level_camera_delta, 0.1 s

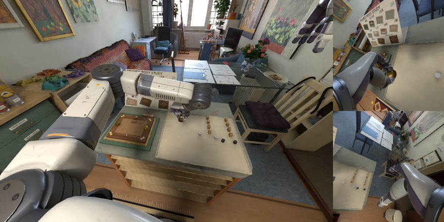R 373 57 339, 0 100 0, 42 0 91, 96, tips 15 -12 123, 21 106 124, 4 106 125, -13 107 122, -28 104 102. L 77 407 415, 1 100 0, 51 0 -86, 16, tips 15 -27 124, 24 -58 125, 6 -58 125, -10 -42 56, -22 -41 51. Base. Head 25 41. Camera 601, 0 66 75, 100 0 0

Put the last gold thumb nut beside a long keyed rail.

R500500500 L429498507499476501485t501487497i499507498m500507497r500500500l500500500 B500500500
